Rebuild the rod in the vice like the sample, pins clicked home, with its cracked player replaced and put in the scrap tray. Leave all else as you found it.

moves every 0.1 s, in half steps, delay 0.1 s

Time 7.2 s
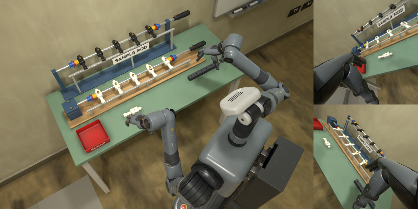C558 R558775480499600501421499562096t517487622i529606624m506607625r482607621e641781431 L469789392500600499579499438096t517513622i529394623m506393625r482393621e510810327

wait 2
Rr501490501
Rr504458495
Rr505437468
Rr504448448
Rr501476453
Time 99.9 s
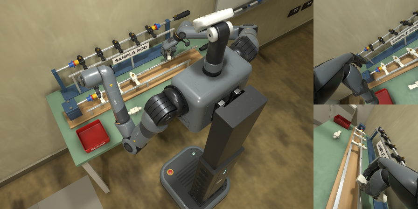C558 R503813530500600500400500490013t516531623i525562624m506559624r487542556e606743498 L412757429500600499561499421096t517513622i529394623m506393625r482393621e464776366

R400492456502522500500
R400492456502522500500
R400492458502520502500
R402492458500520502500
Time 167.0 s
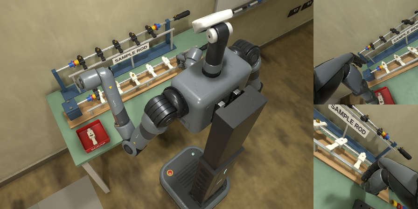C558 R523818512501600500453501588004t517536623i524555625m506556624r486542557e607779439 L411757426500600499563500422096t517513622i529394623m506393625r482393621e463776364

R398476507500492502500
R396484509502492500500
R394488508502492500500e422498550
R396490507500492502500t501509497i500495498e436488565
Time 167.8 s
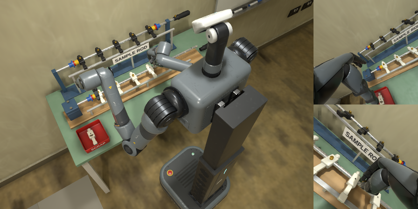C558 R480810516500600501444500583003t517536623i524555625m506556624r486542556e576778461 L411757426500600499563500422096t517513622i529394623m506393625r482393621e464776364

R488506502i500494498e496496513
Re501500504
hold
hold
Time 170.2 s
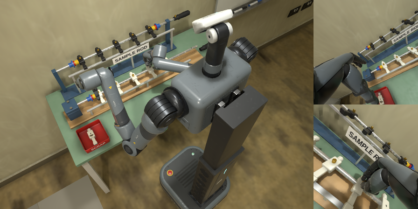C558 R475816516499600501443499582002t517537623i524555624m506557624r486542556e574777464 L411757425500600499563500422096t517513622i529394623m506393625r482393621e463776364

R500522500t503528487
R502524500r500500499
R502532500
R500534500
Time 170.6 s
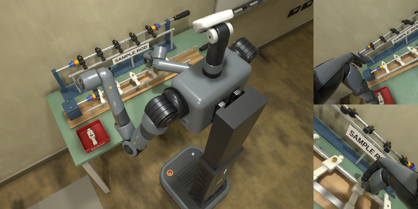C558 R475818516499600502443498582001t517538623i524554624m506556624r486542557e574777464 L411757425500600500563500422096t517513622i529394623m506393625r482393621e463776364

R500528500
hold
hold
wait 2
R500510502
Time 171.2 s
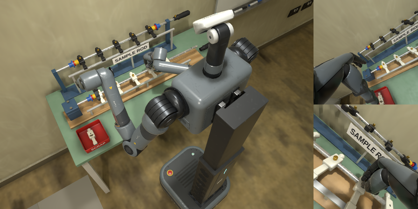C558 R475820516499600502443498582001t517538623i524553624m506556624r486542556e574778463 L411757425500600500563500422096t517513622i529394623m506393625r482393621e464776364

R500502502t503522491i499489496m500489495
R500500502t501508498i500496499m500496499
R500498502t500499500i500501500m500501500
Rt500499500
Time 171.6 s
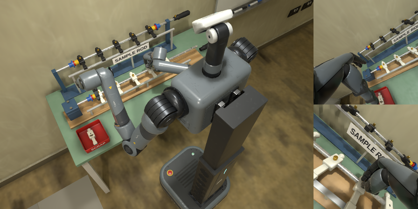C558 R475820516500600501443499582002t517537623i524554624m506557624r486542556e574778463 L411757426500600499563500422096t517513622i529394623m506393625r482393621e463776364

Rt500499499i500502499m500502499
Rt500499500i500502500m500503500
R500496500t500495500i501508500m500506500r500499502
R506482499t500494500i501509500m500506500r500499505
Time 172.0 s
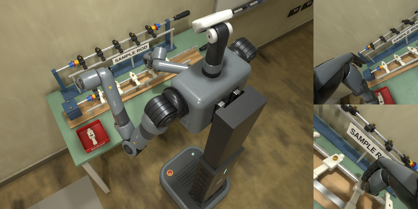C558 R475820516500600501443499582007t517534623i524556624m506559624r486542556e574778463 L411757425500600499563500422096t517513622i529394623m506393625r482393621e463776364

R516472500i501506500m500504500r500500506
R538478499500504500500t500498500m500501500r500499505
R564490500500506500500r500499505
R587502499498506498500r500499504e573506485
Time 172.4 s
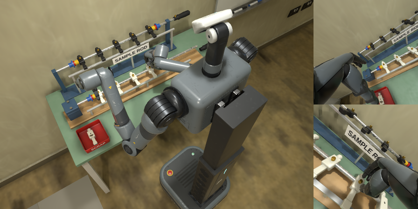C558 R479815516499600501444499583019t517529623i525564624m506564624r487542562e577778463 L411757426500600499563500422096t517513622i529394623m506393625r482393621e463776364

R597508500498506498500
R601512501498506500500t500501500r500500502
R603512501500506500500
R601514499500506498500
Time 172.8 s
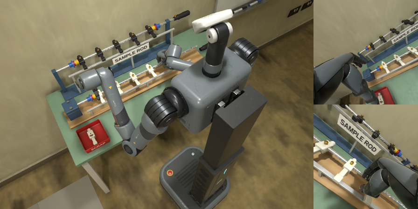C558 R499817516500600500448500585019t517529623i525564624m506564624r487541566e594779458 L411757426500600499563500422096t517513622i529394623m506393625r482393621e463776364

R601516499500508498500
R599522499498508498500
R597528500498506498500
R595534500500506500500
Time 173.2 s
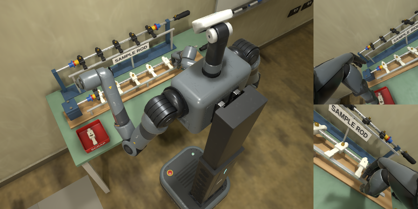C558 R521820516500600500452500588018t517530623i525564624m506564624r487540567e611776449 L411757426500600499563500422096t517513622i529394623m506393625r482393621e463776364

R595538500500506500500
R593538500500506498500e556468467
R585534499500506498500e547470472
R566528499500506500500
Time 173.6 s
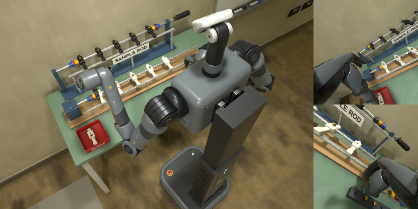C558 R541828516500600500456501590018t517530623i525564624m506564624r487540567e624770441 L411757426500600499563500422096t517513622i529394623m506393625r482393621e463776364

R546520500
R524510501
hold
hold
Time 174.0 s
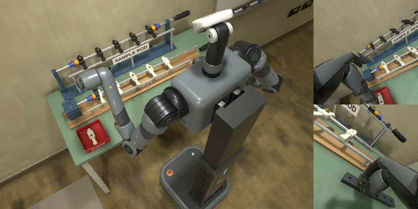C558 R552832516500600500458500591018t517530623i525564624m506564624r487540567e630766437 L411757426500600499563500422096t517513622i529394623m506393625r482393621e464776364

hold
hold
R496510501
R492520501
R494522501
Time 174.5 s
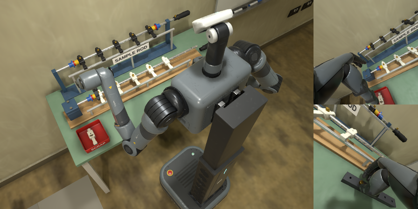C558 R551834516500600499458501591018t517530623i525564624m506564624r487540567e629767437 L411757426500600499563500422096t517513622i529394623m506393625r482393621e464776364

R498520500t500501500i500499500m500498500
R500514500t500503500i500497500m500496500
Rm500496500
Rt500503500i500497500m500496500
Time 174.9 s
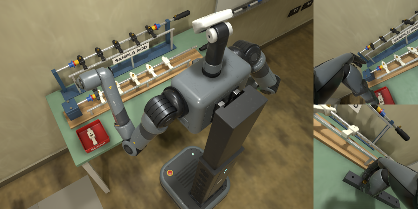C558 R551837516501600499458501591014t517531623i525562624m506561624r487540567e627768437 L411757426500600499563500422096t517513622i529394623m506393625r482393621e464776364

R500500500t500503500i500497500m500496500
Rt500503500i500497500m500496500
Rt500503500i500496500m500496500
Rt500501500m500495500
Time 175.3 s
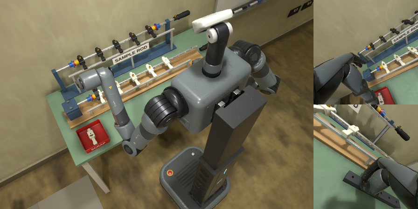C558 R551837516500600500458501591007t517534623i525559624m506557624r487540567e627768437 L411757426500600499563500422096t517513622i529394623m506393625r482393621e464776364

Rt500498500i500496500m500501500
Rt500501500i500500499m500499500
Rt500508498i500499499m500498498r500500498
Rt501513496i500497498m500494497r500500497
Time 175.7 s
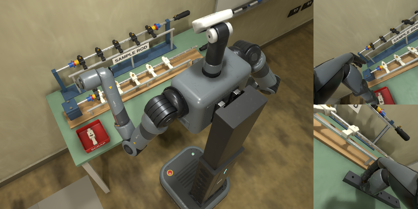C558 R551837516500600500458501591007t517533624i524557624m506556625r487540567e627768437 L411757426500600499563500422096t517513622i529394623m506393625r482393621e464776364

Rt501509497i500497499m500496498
R500496500r500500497
R500482500500498500500m500495498r500500497
R498466500
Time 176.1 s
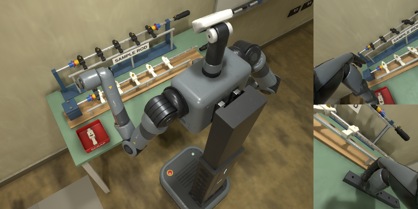C558 R551837516500600500458501591004t517536623i524557624m506556624r487541563e627768437 L411757426500600499563500422096t517513622i529394623m506393625r482393621e464776364

R492462501500498500500r500500497
R480462505500496500500
R457460514500494500500
R436456520500494500500t500507498m500496498r500501497
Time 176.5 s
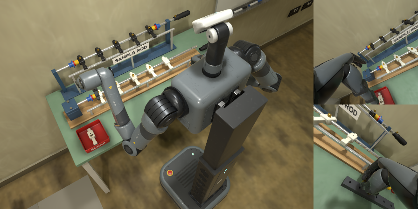C558 R548829517500600500456500590004t518536623i524557624m506555624r487541560e629767439 L411757425500600499563500422096t517513622i529394623m506393625r482393621e464776364

R421454526500494500500
R415454527500494500500
R411458528500492500500e442518566
R409464528502490500500r500501499e438514566
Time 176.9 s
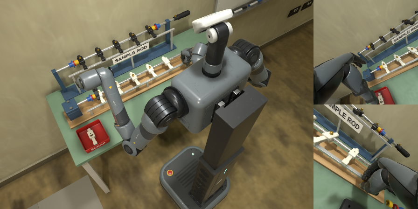C558 R530819522500600500452500588004t517536623i524557624m506555624r487542557e620771450 L411757426500600499563500422096t517513622i529394623m506393625r482393621e464776364

R407470528502490500500
R407472528500490502500
R413474527500492502500t500508498i500496499m500495498
R428480521502494500500t500509498i500495499
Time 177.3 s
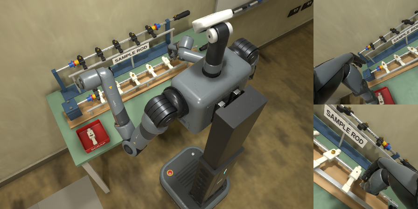C558 R511812529500600500446500584004t517536623i524557624m506555624r486542556e605774463 L411757426500600499563500422096t517513622i529394623m506393625r482393621e463776364

R449490515502494500500t500511496m500494497
R471500508t501511496
Ri500494498m500493497
R498500502500500502500t501511497
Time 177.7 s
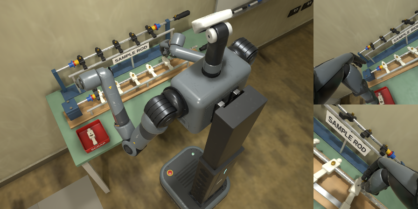C558 R501811531501600501443500582003t517537623i524557624m506555624r486543556e595774469 L411757426500600499563500422096t517513622i529394623m506393625r482393621e463776364

hold
hold
hold
hold
R502504500
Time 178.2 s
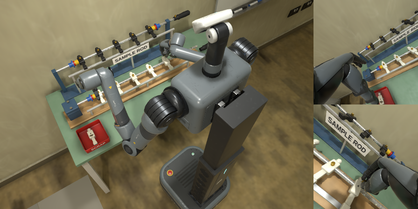C558 R501811532500600501443499582003t517536623i524557624m506555625r486543556e595774469 L411757426500600499563500422096t517513622i529394623m506393625r482393621e463776364

R502510500
R502512500
R500512500500500502500
R500510500
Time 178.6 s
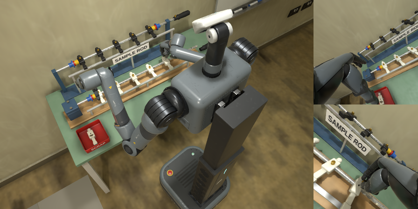C558 R501813532500600501443499582003t517536623i524557624m506555625r486543556e595774469 L411757426500600499563500422096t517513622i529394623m506393625r482393621e463776364

R500510500
R500510500
R500512500
R500508500
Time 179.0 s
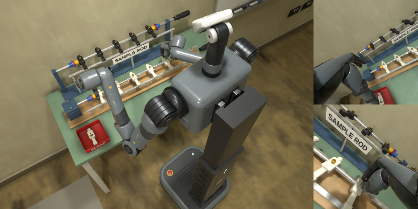C558 R501815532499600501443499582003t517536623i524557624m506555625r486543556e595775468 L411757426500600499563500422096t517513622i529394623m506393625r482393621e463776364

R500504500
hold
hold
R500512500t502519493i499491497m500490495r500500501
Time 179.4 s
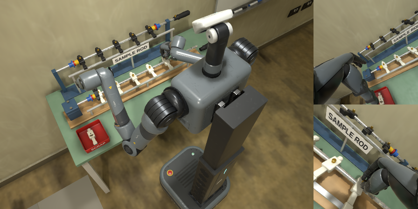C558 R501816532499600501443499582003t517536623i524557624m506555624r486543556e595775468 L411757425500600499563500422096t517513622i529394623m506393625r482393621e463776364

R500520500t504528487i499486494m500485492
R500524500t504529487i499485494
R500522500t504529486i499484493m500484491
R502530500m500485492r500500499
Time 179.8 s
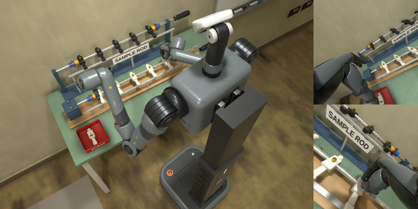C558 R501818532499600502443498582001t517538623i524556624m506554624r486543557e594775468 L411757425500600499563500422096t517513622i529394623m506393625r482393621e463776364

R500536500i499485494
R500534500
hold
hold
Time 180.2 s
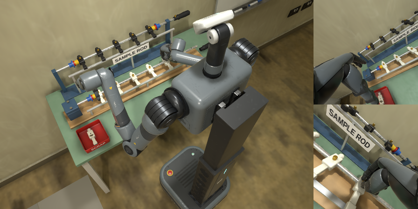C558 R501820532499600502443498582001t517537623i524556624m506554624r486543556e594775467 L411757425500600500563500422096t517513622i529394623m506393625r482393621e464776364

hold
hold
R500510502
R500502502t503522490i499489495m500489494
R500500502t501508498i500496499m500496498
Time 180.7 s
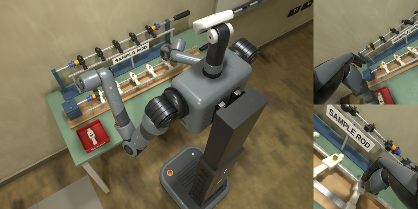C558 R501820532499600502443498582001t517538623i524556624m506554624r486542556e594775467 L411757425500600499563500422096t517513622i529394623m506393625r482393621e464776364

R500498502t500499500i500501500m500501500
Rt500499500
Rt500499500i500502500m500502500
Rt500499500i500503500m500502500
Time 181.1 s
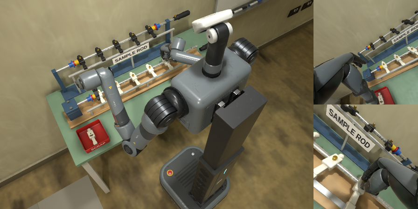C558 R501819532499600501443499582006t517534623i524557624m506556625r486542556e594775467 L411757425500600499563500422096t517513622i529394623m506393625r482393621e463776364

R498496500t500496500i501506500m500508500r500499502
R500480500t500495500i501506500m500508500r500499505
R500462500t499495500m500506500r500499505
R500456500t499498500r500499506e504492514
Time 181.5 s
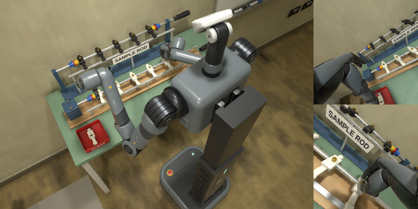C558 R501817532499600501443499582017t517530623i525563624m506563625r487541560e594775467 L411757426500600499563500422096t517513622i529394623m506393625r482393621e463776364

R500462500r500499505e504492514
R500476500t500501500r500499504
Rr500500503
hold
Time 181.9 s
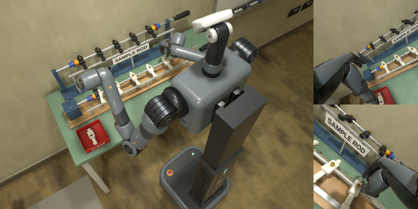C558 R501810532499600501443499582019t517529623i525564624m506564625r487540565e595774470 L411757426500600499563500422096t517513622i529394623m506393625r482393621e463776364

Rr500500501
hold
Rt500496501i501506502m500497498
Rt500483502i502519503m500485486
Rt500468501i503531501m500480469
Rt500464498i503531498m500486461
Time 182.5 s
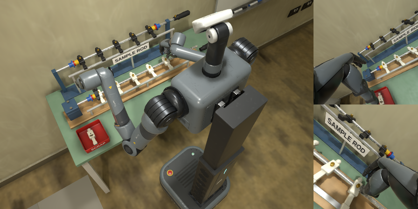C558 R501810532499600501443499582029t517520625i526576627m506554616r487540567e595774470 L411757426500600499563500422096t517513622i529394623m506393625r482393621e463776364

Rt500473496i502523496m500496468
Rm500500482
Rm500499492
Rm500499496
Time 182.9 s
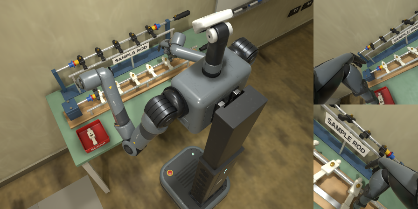C558 R501810532499600501443499582070t516488622i529604624m506545578r487540567e595774470 L411757426500600499563500422096t517513622i529394623m506393625r482393621e463776364

R502498500t500502501i499493502m500499498
R508488503500502500500t501507502i499487502
R519480506t500511502i498484501
R544488512500504500500t500513501i499489500
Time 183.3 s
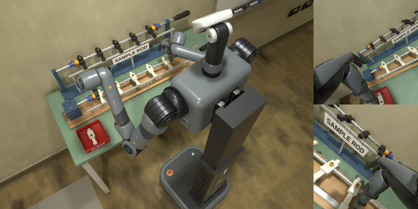C558 R502808532499600501444499583062t517491623i528595626m506544575r487540567e596774470 L411757426500600499563500422096t517513622i529394623m506393625r482393621e464776364

R569504521500508500500i499491499
R588516527498510500500i499489500
R597520530500510500500t500505499i499489500
R601520531500512500500t500509499i500495500
